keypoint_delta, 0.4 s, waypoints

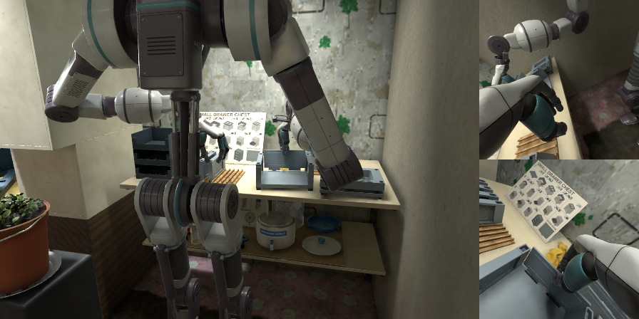R 202 376 1486, 3 100 8, -15 -7 99, 0, tips 25 50 153, 26 69 154, 5 65 153. L -118 352 1297, 2 100 0, -99 2 14, 27, tips 21 -34 153, 30 -81 154, 6 -82 154. Base. Camera 1253, -1 27 96, 100 3 0

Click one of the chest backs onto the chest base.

R501498494499501505498500504t491531484i503474488m501493497 L500500500496500500505500499t500500500i500499500m500500500 B500500500
